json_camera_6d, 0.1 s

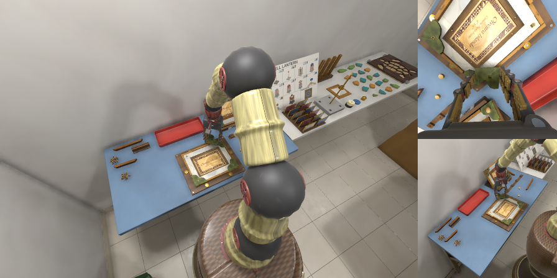R 23 2 1004, 1 58 81, -96 -21 16, 60. Base. Camera 899, 0 -58 -81
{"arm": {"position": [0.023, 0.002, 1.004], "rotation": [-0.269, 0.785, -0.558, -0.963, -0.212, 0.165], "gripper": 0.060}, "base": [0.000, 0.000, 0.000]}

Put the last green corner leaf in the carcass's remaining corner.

{"arm": {"position": [-0.031, 0.028, 0.985], "rotation": [-0.553, 0.677, -0.487, -0.833, -0.448, 0.324], "gripper": 0.051}, "base": [0.000, 0.000, 0.000]}
